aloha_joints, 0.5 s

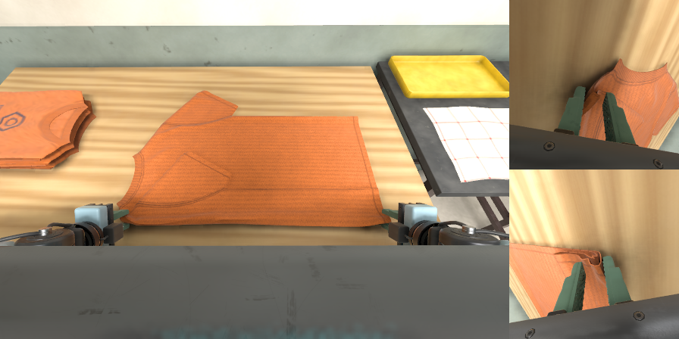R joints 65 78 -95 138 6 -59 -2, 349 -321 31, 59 1 -81, -81 0 -59, 24. L joints 65 77 -96 138 5 -61 -1, 349 317 30, 60 0 -80, 80 0 60, 24. Torso joints 468. Base. Head 0 57. Camera 143 0 573, 54 0 -84, 0 -100 0
[1.143, 1.343, -1.681, 2.406, 0.087, -1.066, -0.016, 0.22, 1.134, 1.366, -1.663, 2.403, 0.106, -1.029, -0.036, 0.22, 0.468, 0.000, 0.000, 0.000, -0.001, 0.999]

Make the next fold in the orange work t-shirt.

[1.198, 1.425, -1.650, 2.486, 0.290, -1.080, -0.128, 0.22, 1.192, 1.447, -1.628, 2.478, 0.321, -1.044, -0.157, 0.22, 0.468, 0.000, 0.000, 0.000, -0.001, 0.999]
